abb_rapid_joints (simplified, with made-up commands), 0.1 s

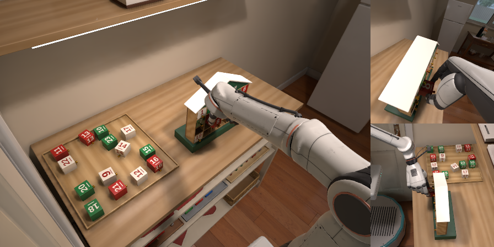R joints 10 -6 118 -59 56 93, 573 -197 183, 36 2 -93, 7 -100 0, 21, tips 17 37 176, 21 96 178, 9 64 89, -14 61 80, -31 59 73. Torso joints 448. Base. Camera 89 345 852, 55 -44 -71, -58 -81 6
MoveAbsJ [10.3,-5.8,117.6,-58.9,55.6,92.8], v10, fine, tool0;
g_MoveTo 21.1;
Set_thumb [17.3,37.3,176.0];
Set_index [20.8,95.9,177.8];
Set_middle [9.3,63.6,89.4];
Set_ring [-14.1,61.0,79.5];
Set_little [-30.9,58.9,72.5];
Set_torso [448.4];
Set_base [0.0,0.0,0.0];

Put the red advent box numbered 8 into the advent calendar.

MoveAbsJ [9.6,-3.8,116.0,-59.4,55.7,93.8], v80, fine, tool0;
g_MoveTo 6.6;
Set_thumb [23.5,62.9,168.7];
Set_index [25.5,70.1,170.2];
Set_middle [9.3,63.7,89.4];
Set_ring [-14.3,61.5,79.1];
Set_little [-30.4,58.9,72.6];
Set_base [0.2,-0.1,0.0];
